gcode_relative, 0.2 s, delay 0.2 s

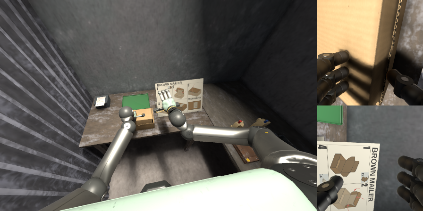R 620 -132 296, 95 9 -30, 28 15 95, 73, tips 0 -46 145, 23 45 147, 0 44 147, -23 45 146. L 590 102 120, 38 1 -93, -93 0 -38, 50, tips 0 31 145, 23 -36 147, 0 -36 147, -23 -36 146. Base. Camera 132 -14 795, 65 -11 -75, -17 -99 0

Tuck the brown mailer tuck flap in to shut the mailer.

T1 G91 G1 X0.0 Y0.0 Z0.0 A0.0 B0.0 C0.0 S73.3
T2 G91 G1 X-4.2 Y0.1 Z-10.7 A-0.1 B4.1 C0.0 S64.2
T2 M100 (thumb) 0.0 0.9 0.0
T2 M100 (index) 0.0 -1.1 0.0
T2 M100 (middle) 0.0 -1.9 0.0
T2 M100 (ring) 0.0 -1.4 0.0
